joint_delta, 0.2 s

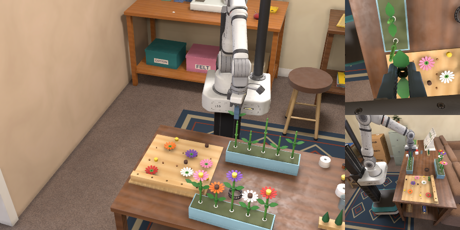R joints -8 12 112 0 57 -72, 502 63 257, -1 0 -100, 99 -16 -1, 14. Torso joints 521. Base. Camera 1943 80 1279, -80 -16 -58, -18 98 -3

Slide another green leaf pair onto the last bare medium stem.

R501501501500498500495 B500500500
